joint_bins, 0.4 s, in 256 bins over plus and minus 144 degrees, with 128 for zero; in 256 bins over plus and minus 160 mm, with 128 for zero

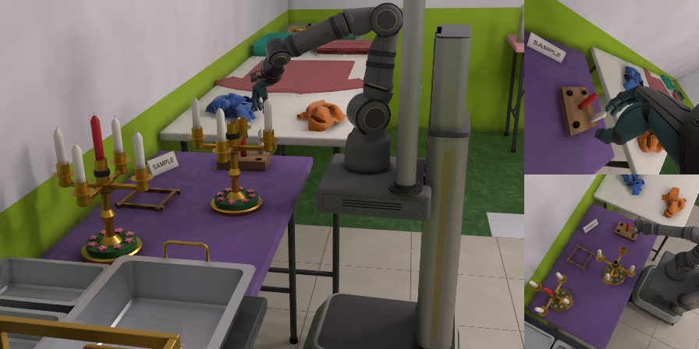R joints -27 -18 -23 129 -47 53 79, 395 -69 930, 0 0 -100, 64 -77 0, 34, tips 13 16 104, 20 63 105, 6 63 105. Torso joints 427. Camera -139 1783 1460, 26 -90 -36, -96 -27 -4

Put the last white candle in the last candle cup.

132 139 120 126 129 115 125 109 128 128 128 128 128 128 128 128 128 128
